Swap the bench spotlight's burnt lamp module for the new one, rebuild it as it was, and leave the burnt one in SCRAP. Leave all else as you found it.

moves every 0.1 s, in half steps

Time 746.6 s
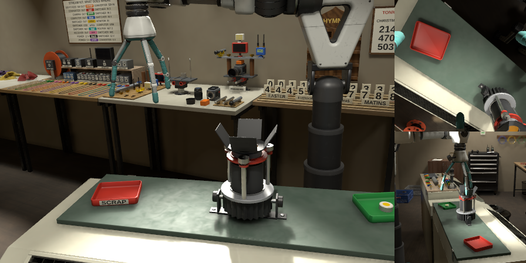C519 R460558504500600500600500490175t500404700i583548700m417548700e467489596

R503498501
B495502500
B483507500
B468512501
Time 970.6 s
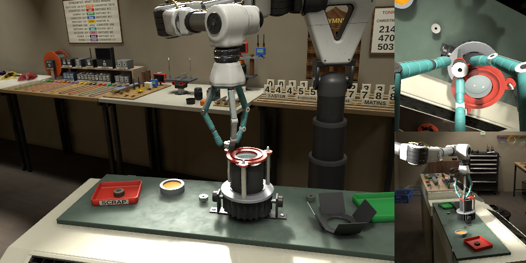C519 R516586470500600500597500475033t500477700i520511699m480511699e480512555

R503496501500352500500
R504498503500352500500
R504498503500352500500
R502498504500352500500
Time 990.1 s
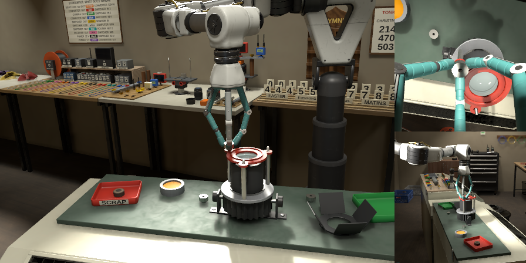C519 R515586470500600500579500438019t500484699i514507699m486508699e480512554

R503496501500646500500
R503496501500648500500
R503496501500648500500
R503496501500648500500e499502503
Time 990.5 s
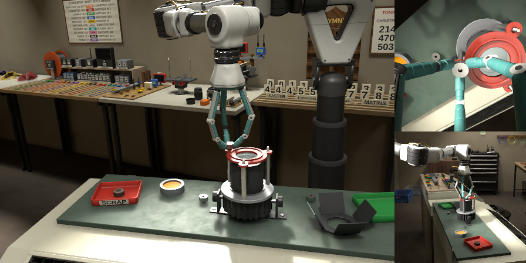C519 R516586470500600500518500402019t500484699i514507699m486508699e480513554

R503496501500646500500t500511497i485496495m513492495
R503496501500646500500m514491494
R503496501500646500500
R501496502500646500500i484495495m515490494e499502503
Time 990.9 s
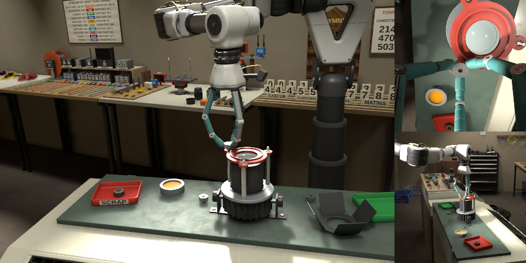C519 R516586470500600500440500420019t500485699i514507699m486508699e480514554

R501496502500646500500
R501496502500646500500t500512496i484495494
R502496504500646500500m516490493
R502496504501646502500e499500503
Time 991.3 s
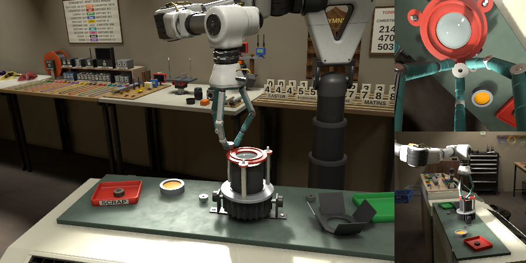C519 R516586470501600500400501501018t500485699i514507699m486508699e480514555

R502496504501640502500
R504496503501602502500
hold
hold
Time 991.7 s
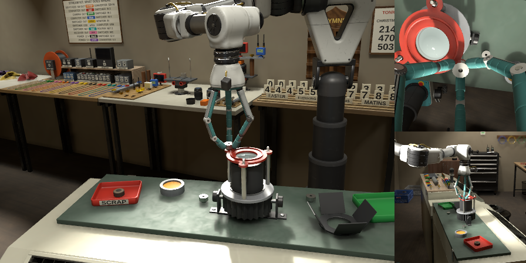C519 R516587470500600501418500558018t500485699i514507699m486508699e480514554

R502496504498506501500i482495494
hold
hold
hold
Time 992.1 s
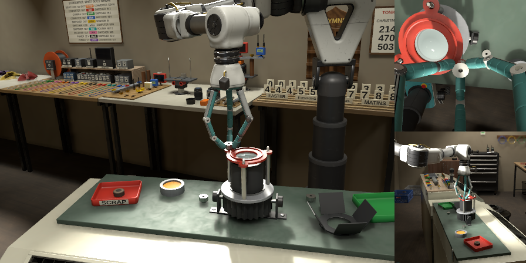C519 R516587470500600500421500562018t500485699i514507699m486508699e480514555

R502496504500498500500t500506498i491497497m508495497
R502496504500488500500t500499500i500500501m501500500
R502496504500450500500i501501500m499500500
R504496503500406500500t500499500i501501500m499501500
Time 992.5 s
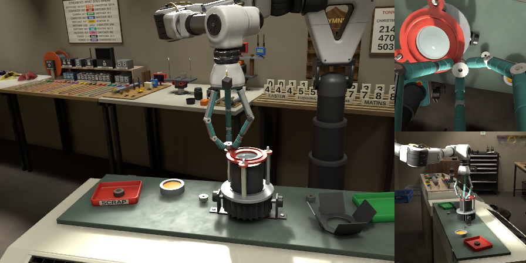C519 R515586470500600500413500550022t500482699i515508699m485508699e480514555

R504496503500372500500t500499500i501501500m498502500
R503498501500358500500t500498500i502501500m498502500
R503498501500354500500t500497500i503501500m497502500e498492501
R503498501500352500500m498501500
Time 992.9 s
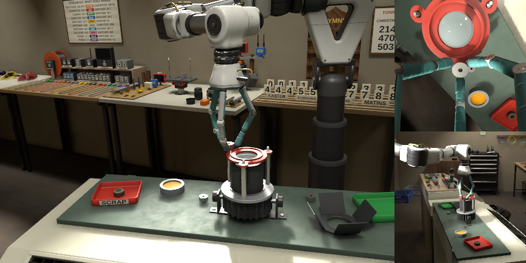C519 R516586470500600500403500474028t500480699i518510699m482510699e480514555

R504496503500352500500t500498500i502501500
R504498503500352500500t500498500i501501500m499501500
R504496503500352500500i501501500
R501498502500352500500e498492501
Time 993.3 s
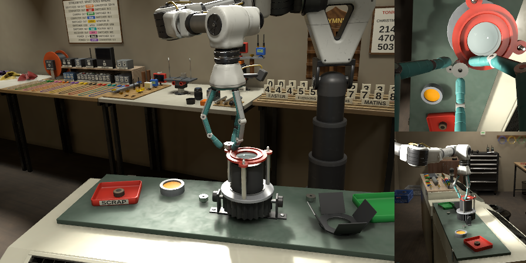C519 R516586470500600500455500411032t500478699i519511699m481511699e480513554

R501496502500352500500
R501496502500352500500t500499500i500501500
R504498503500352500500
R504498503500352500500
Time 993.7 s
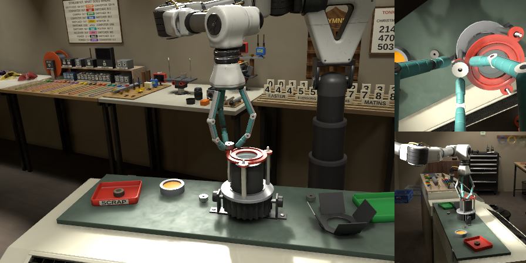C519 R515586470500600500536500407033t500477699i519511699m481512699e480512554

R504498503500352500500
R504496503500352500500e498492501
R504496503500352500500
R503496501500352500500
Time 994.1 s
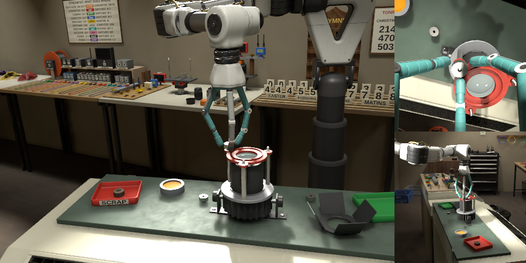C519 R516586470500600500594500465033t500477699i519512699m481512699e480512554

R501498502500352500500
R501498502498352501500
R501498502498352501500
R504496503498352501500e497492504
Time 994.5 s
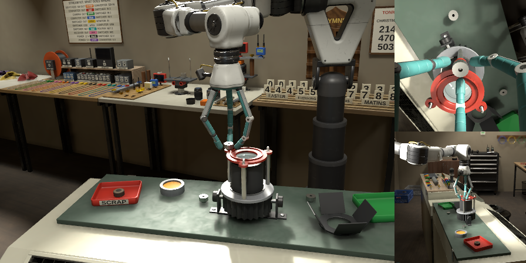C519 R515586470500600500589500546033t500477699i519512699m481512699e480512554

R504496503500352500500
R504496503500352500500
R501498502500352500500
R502498504500360500500
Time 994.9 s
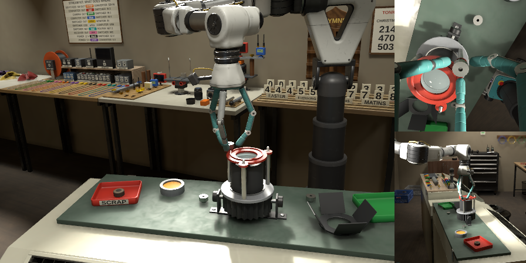C519 R516586470500600500525500597033t500477699i519512699m481512699e480511554

R502498504500400500500
R504498503500444500500
hold
hold
